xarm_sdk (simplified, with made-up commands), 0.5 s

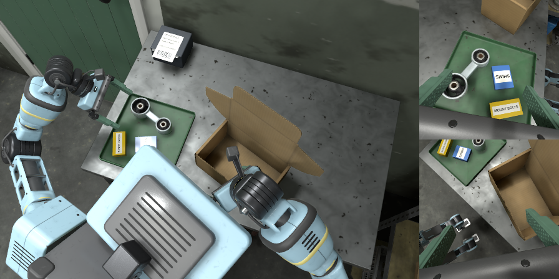R 435 -56 276, 15 43 -89, 94 -33 0, 110. L 482 358 153, 26 -64 -73, -93 -36 -1, 110. Base. Camera 209 -174 1161, 31 23 -92, 57 -82 -1
right.set_servo_cartesian([435.3, -55.9, 276.5, -179.7, -26.9, 70.6])
right.set_gripper_position(850)
left.set_servo_cartesian([481.9, 358.2, 152.6, -178.9, -43.3, -69.7])
left.set_gripper_position(850)
base.move(0.0, 0.0, 0.0)

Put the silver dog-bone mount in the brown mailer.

right.set_servo_cartesian([435.3, -55.9, 276.4, -179.7, -26.9, 70.6])
left.set_servo_cartesian([514.6, 338.6, 126.8, -178.4, -36.7, -82.2])
base.move(0.1, 0.0, 0.0)
